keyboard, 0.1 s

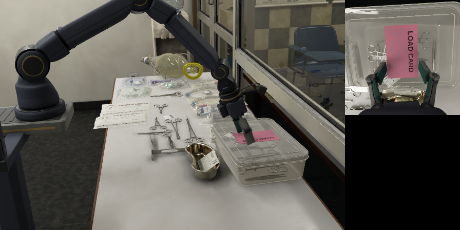R 200 508 1131, 34 94 6, 17 0 -99, 77. Camera 601, -2 36 93, 100 4 0

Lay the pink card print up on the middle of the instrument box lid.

> z11
